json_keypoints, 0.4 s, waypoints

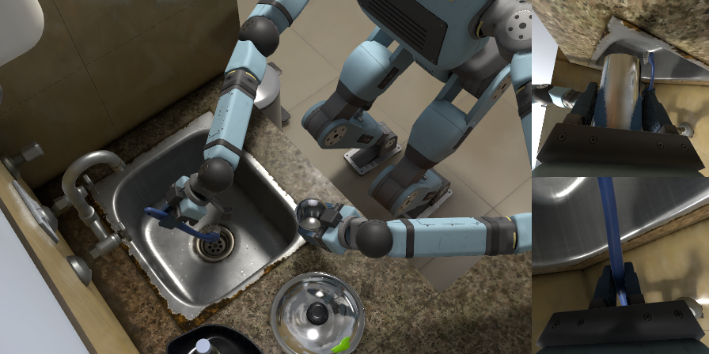R 882 41 941, 74 -22 -63, 38 91 14, 15. L 633 272 968, 21 -79 -57, 96 29 -6, 63. Camera 1014 677 2151, -27 -42 -87, -79 61 -5
{"right": {"points": [793.0, 66.6, 1016.9, 875.5, 24.4, 938.6, 889.1, 56.7, 943.6]}, "left": {"points": [608.0, 366.7, 1036.8, 672.6, 283.7, 965.7, 593.0, 259.5, 970.4]}}

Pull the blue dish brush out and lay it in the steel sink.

{"right": {"points": [784.9, 72.8, 988.3, 834.9, 41.0, 883.5, 848.0, 55.6, 887.2]}, "left": {"points": [555.7, 394.3, 1038.9, 624.8, 319.7, 965.2, 555.6, 292.9, 964.8]}}
